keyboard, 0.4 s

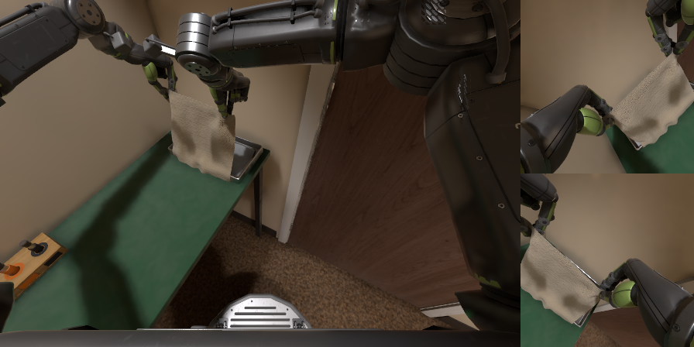R -86 321 451, -7 100 3, 29 -1 96, 0, tips 16 40 125, 24 51 126, 8 48 126, -10 43 56, -22 42 51. L -258 324 537, 0 100 -1, -67 -1 -75, 0, tips 15 -41 124, 25 -50 126, 6 -52 125, -10 -43 56, -22 -42 51. Base. Head 0 52. Camera 554, 0 79 61, 100 0 0

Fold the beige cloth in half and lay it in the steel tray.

R> d9 f7 w16 L> d9 f8 w17
